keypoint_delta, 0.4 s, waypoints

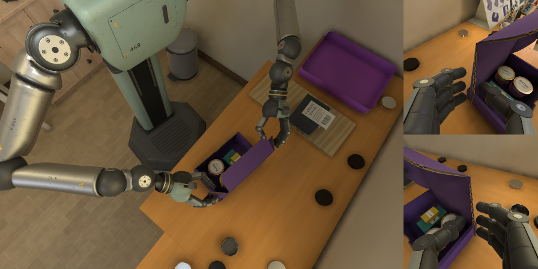R 32 786 108, 84 53 -9, -10 0 -99, 16, tips 0 -17 144, 23 17 147, 0 16 146, -23 15 146. L 248 788 283, -7 55 -84, -100 -1 8, 19, tips 0 21 144, 23 -16 146, 0 -15 145, -23 -13 146. Base. Camera 957, 0 93 36, 100 0 0

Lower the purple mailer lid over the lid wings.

R467497440492486580520486540t500489500i500509499m500510500r500511500 L565498523423484522457484486t500509501i500489501m500489502r500487501 B500500500
